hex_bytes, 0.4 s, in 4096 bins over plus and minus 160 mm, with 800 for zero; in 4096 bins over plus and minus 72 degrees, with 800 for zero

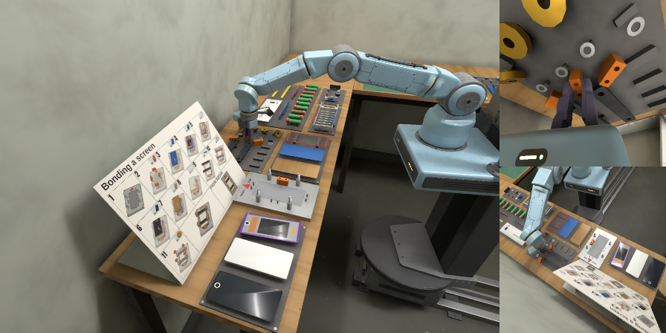R -18 596 990, 0 100 0, 65 0 -76, 13. Base. Camera 619, -2 60 80, 100 3 0

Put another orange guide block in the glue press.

72A9155797FD8057B4E60800800800
